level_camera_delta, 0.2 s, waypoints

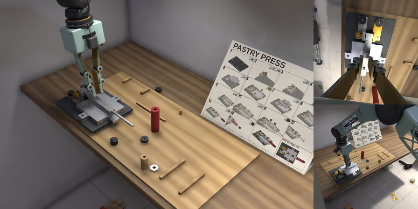R -222 728 1067, 12 99 -12, 71 0 70, 18. Base. Camera 844, 0 60 80, 100 0 0

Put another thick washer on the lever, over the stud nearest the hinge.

R500502499501500500494
